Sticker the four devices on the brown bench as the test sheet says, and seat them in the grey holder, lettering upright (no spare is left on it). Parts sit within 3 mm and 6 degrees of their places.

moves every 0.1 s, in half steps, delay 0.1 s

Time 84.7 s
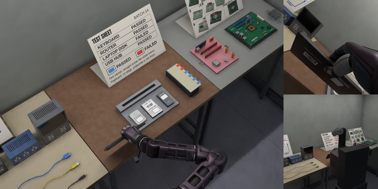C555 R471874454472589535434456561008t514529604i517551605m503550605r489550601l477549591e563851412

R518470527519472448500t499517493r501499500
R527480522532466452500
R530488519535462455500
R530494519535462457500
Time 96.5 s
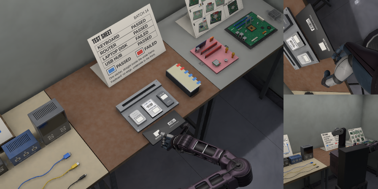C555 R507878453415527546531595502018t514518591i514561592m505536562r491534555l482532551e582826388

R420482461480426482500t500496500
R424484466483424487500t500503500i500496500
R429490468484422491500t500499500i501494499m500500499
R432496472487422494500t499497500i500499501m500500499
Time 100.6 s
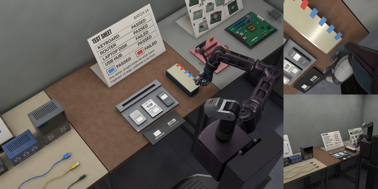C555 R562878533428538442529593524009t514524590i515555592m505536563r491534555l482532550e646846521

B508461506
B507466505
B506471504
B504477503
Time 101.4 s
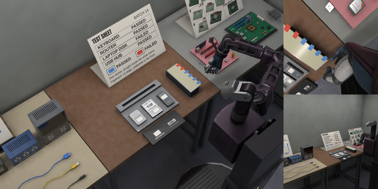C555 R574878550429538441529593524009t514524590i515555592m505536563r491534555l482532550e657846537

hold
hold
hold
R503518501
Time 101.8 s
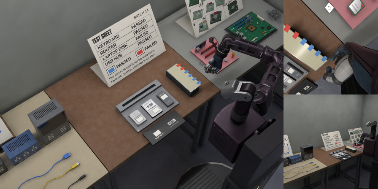C555 R574878550429538441529593525009t514524590i515555592m505536563r491534555l482532550e658846537

R505538502e507502495
R504556501e505506496
R499558498500500500500e498504501
R491554493e494512502
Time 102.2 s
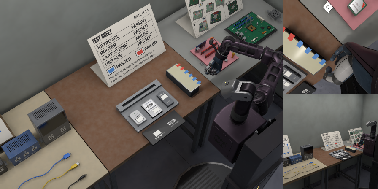C555 R574886550429538441529593524009t514524590i515555592m505536563r491534555l482532550e658847536

R485542488
R490526489500500500500
hold
R499500496
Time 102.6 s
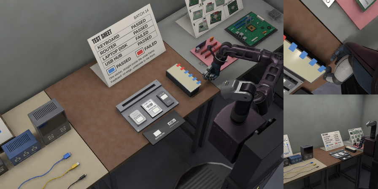C555 R573893549429537440529593524009t514524590i515555592m505536563r491534555l482532550e657848537

hold
hold
R487504488
R475510479
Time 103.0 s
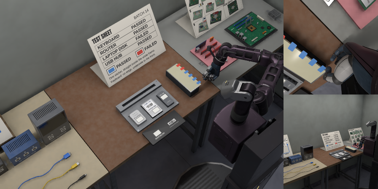C555 R572893548429537441529593524009t514524590i515555592m505536563r491534555l482532550e657848537

R471512474
R478510480
R487506488
hold
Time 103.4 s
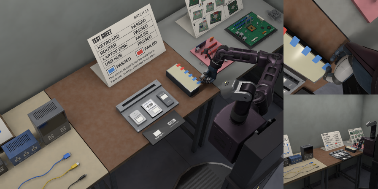C555 R568895545429537440529593524009t514524590i515555592m505536563r491534555l482532550e655850538

hold
hold
Rt500505501i500495500
hold
Rt500504500i500495500
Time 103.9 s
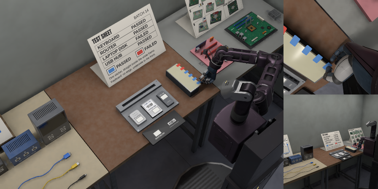C555 R568895544429537440529593524004t514527591i515552592m505536563r491534555l482532550e654850538

Ri501494500
Ri501495500
Rt500501500i501494500
Rt500503500i500495499
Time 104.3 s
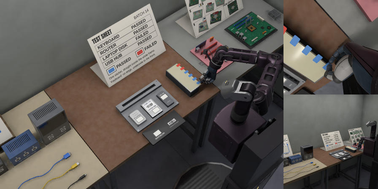C555 R568895545429537440529593524000t514529590i516546592m505536563r491534555l482532550e655850538

Rt500504500i500496499
Rt500504500i500500499
R501500497t500504500i500501500
Rt500501499i500497499
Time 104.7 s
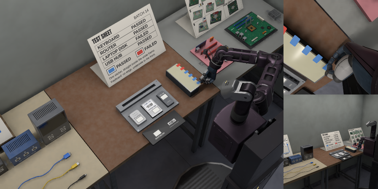C555 R568895544429537440529593524000t514532591i516544592m505536563r491534555l482532550e655850538

Rt501503497i501493496m500500498r500500498l500501499
Rt501506495i502490494m500500497l500500498
Rt501508495i502492495r500500498
Rm500500497r500500498l501500498
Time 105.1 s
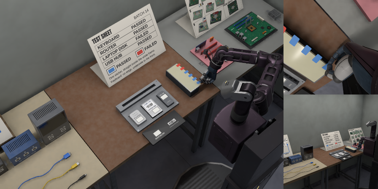C555 R568895544429537440529593524000t515532590i516541591m505536560r491534553l482533548e655850538

Rt501509496m500500497r500500498l501501498
Rr500500498
Rm500500497r500500498l500500498
Rr500500498l500500498
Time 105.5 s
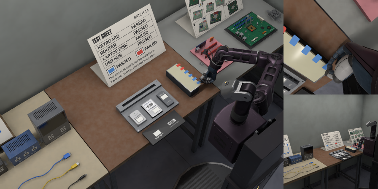C555 R568895544429537440529593524000t515532590i516541591m505537556r492534551l482533546e655850538

hold
Rm500500498r500500498l500501498
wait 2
R497494499m500501498r500501499l500501499
R497490499
R497484499
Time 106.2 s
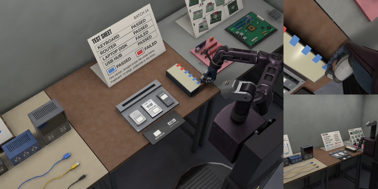C555 R568895544429537440529593524000t514532590i516541591m505537553r492534548l482535543e655850538

R499482498
R499476498r500501499
R499474498
R499480498
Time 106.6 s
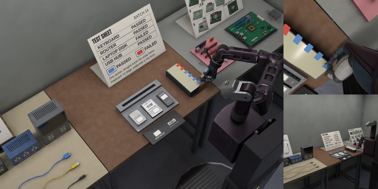C555 R568891544429537440529593524000t514532590i516541591m505538553r492535548l482535543e655849538

R499490498
hold
hold
hold
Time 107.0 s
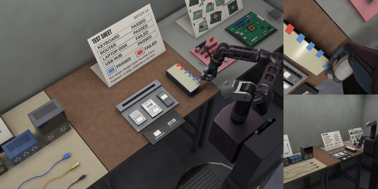C555 R568889544429537440529593524000t514532590i516541591m505538553r492536547l482535543e655848538

R495478498496502501500
R487454498489504506500
R466428500472510517500
R445414501453514528500
R432412499438520535500
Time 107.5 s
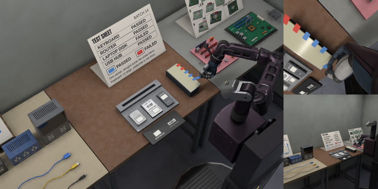C555 R564880544424526440523597512000t514532590i516541591m505538553r492536547l482535543e653848540

R425422498432524535500
R425444493428528531500
R424464491426530525500
R426482489423530517500e471540502
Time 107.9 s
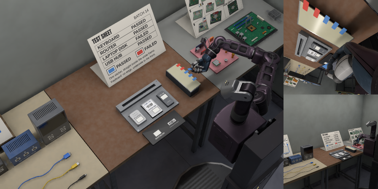C555 R550865545414484451501595468000t514532590i516541591m505538553r492536547l482535543e646854541

R427494486423530511500e472542500
R429502481423530505500e475544496
R432506476423532500500e479542495
R435504473423532492500e481538494
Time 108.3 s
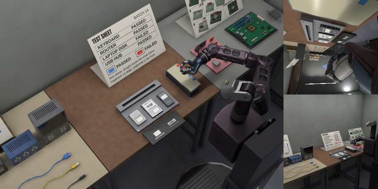C555 R536863543410461483484568428000t514532590i516542591m505538553r492536547l482535543e641861541

R440504469424530485500
R442502464424528479500
R445502460426528474500
R446500458429526468500
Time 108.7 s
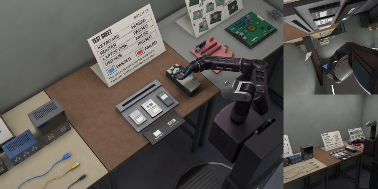C555 R524864539406470519473528408000t514532590i516542591m505538553r492536547l482535543e637865541

R450496456431526463500
R453494453432522459500
R457494452435522456500
R458496449437518451500
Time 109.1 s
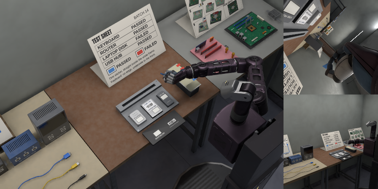C555 R515864532408506540460493409000t514533590i516541591m505538553r492536547l482535543e628855546

R459496447440518445500
R463500445443516442500
R464504443446514439500e411370494
R466512442449512436500e404364477
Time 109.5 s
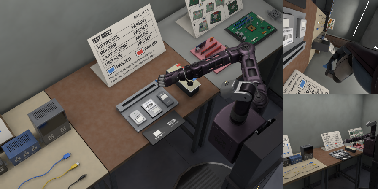C555 R508866523423551538444476421000t514533590i516541591m505538553r492536547l482535543e613833549

R467520440453510434500e392350454
R471532445459508440500
R475542449466506448500t502509495
R478548457470506453500e359354352
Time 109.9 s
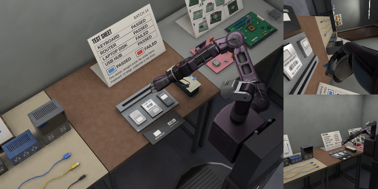C555 R503872512453586521431478431000t514533590i516541591m505538553r492536547l482535543e592807538

R478556463473506455500e363406358
R480568463474504452500e389486406
R484576463477502453500e420542461
R489568470481504460500e443552485
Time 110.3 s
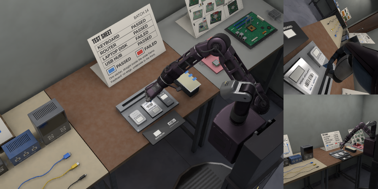C555 R499884504480598505424488436000t514533590i516541591m505538553r492536547l482535543e570798519

R491546476486504473500e461542493
R496522484493502486500e482522496
R499506492
hold
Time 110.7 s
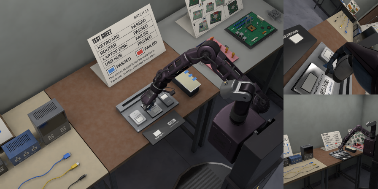C555 R498892501497600497422496438000t514533590i516541591m505538553r492536547l482535543e565804517

hold
R498506494t502507496i501494497
R495514493t501503499i501498499
R492520490t500499500i500501500
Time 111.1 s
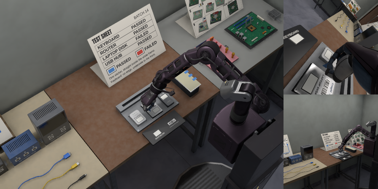C555 R498893500497600497422496438000t515533590i517542591m505538553r492536547l482535543e564805517

R491518493t500497500i499503500e495522510
R492518490t500495500i499505500
R495516491t500491500i498511500m500499504r500499503l500499501
R495510493t500495500i498512500m500498506l500498504
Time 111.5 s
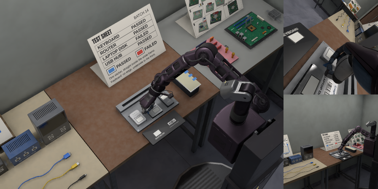C555 R497896499497600497422496438001t515528590i516547591m505537553r492535548l482535543e563809518

Rt500498500i498510500m500499507r500497504l500499503
Ri498506500m500500505r500499505
Rm500501504l501499503
Ri499500500
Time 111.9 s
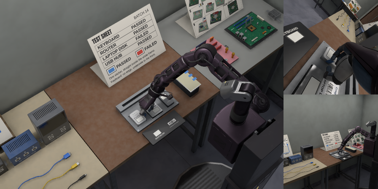C555 R496897498497600497422496438008t515526590i514557591m505536561r492533553l482533546e563809518

Ri500498500r500500502
Ri500497500l500500502
Ri500497500
Ri500497500
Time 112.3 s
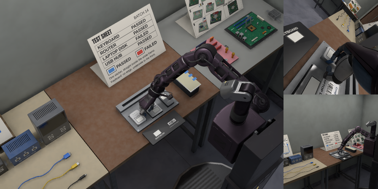C555 R496897498497600497422496438007t515526590i515555592m505537562r492533555l482532550e563809518

R502500499
Ri500498500
Ri500498500
hold
